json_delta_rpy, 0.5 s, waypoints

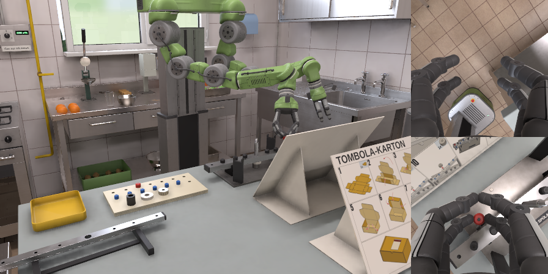R 634 25 151, 36 -35 -86, -69 -73 1, 0, tips 18 -8 146, 18 5 146, -18 14 146, -18 -17 146. L 516 423 139, 24 24 -94, 71 -70 0, 57, tips 18 37 146, 18 -36 147, -18 -36 147, -18 37 147. Base. Camera 1503 -952 554, -79 54 -31, 57 82 -1

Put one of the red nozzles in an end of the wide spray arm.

{"right": {"position": {"x": -34.9, "y": 104.9, "z": -34.6}, "rotation": {"roll": 0.4, "pitch": -0.2, "yaw": 3.5}, "thumb": {"thumb_x": 0.0, "thumb_y": 2.9, "thumb_z": -1.0}, "index": {"index_x": 0.0, "index_y": -4.0, "index_z": -2.0}, "middle": {"middle_x": 0.0, "middle_y": -5.5, "middle_z": -1.8}, "ring": {"ring_x": 0.0, "ring_y": 5.3, "ring_z": -1.8}}, "left": {"position": {"x": 0.1, "y": -0.1, "z": 0.0}, "thumb": {"thumb_x": 0.0, "thumb_y": 0.2, "thumb_z": 0.0}, "index": {"index_x": 0.0, "index_y": 0.1, "index_z": 0.0}, "middle": {"middle_x": 0.0, "middle_y": 0.1, "middle_z": 0.0}, "ring": {"ring_x": 0.0, "ring_y": 0.1, "ring_z": 0.0}}, "base": {"forward": -0.1, "left": 0.0, "turn_left": 0.0}}
